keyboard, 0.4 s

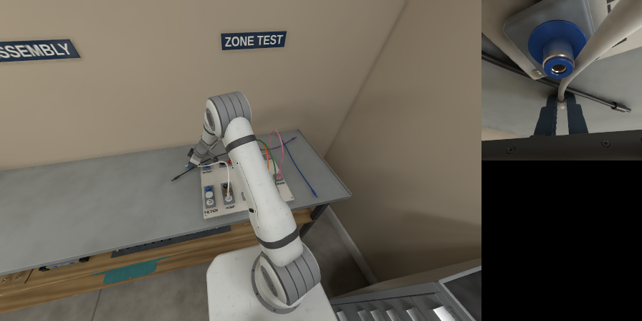R -282 659 603, -58 81 6, -11 0 -99, 12. Base. Head -13 46. Camera 675, 0 72 70, 100 0 0

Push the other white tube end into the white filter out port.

> r6 s1 x12
